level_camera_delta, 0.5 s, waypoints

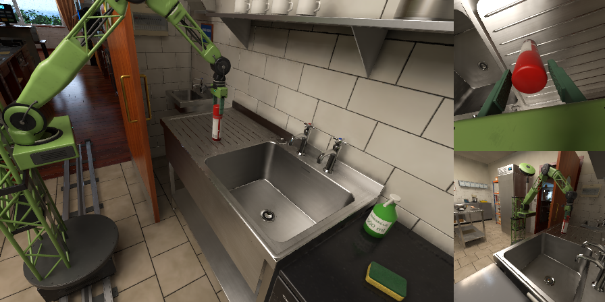R -20 435 1137, 0 100 0, -48 0 87, 68. Base. Camera 622, 4 52 85, 100 -7 0

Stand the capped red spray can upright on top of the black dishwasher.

R501531500 B500500500
